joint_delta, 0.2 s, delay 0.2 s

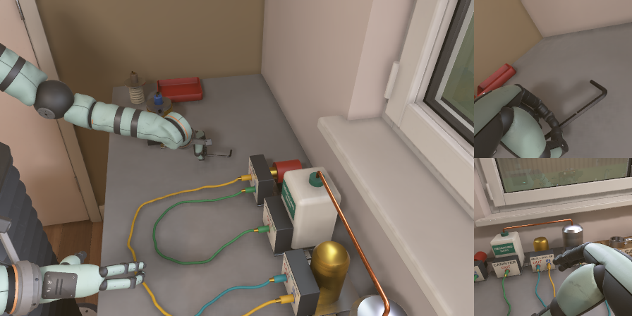R joints -13 41 0 137 48 -57 89, 383 -241 245, 36 70 -62, 89 -45 2, 81, tips 13 -10 103, 18 89 104, 3 90 105. L joints 40 7 -15 48 -1 -85 130, 590 259 27, 25 -1 -97, -29 -96 -6, 0, tips 15 -32 90, 16 -43 92, 6 -38 52. Torso joints 313. Base. Camera 492 -640 751, 16 76 -63, 98 -21 1

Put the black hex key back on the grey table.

L507497490470483522520501t501493496i502508494m500500500 B500500500
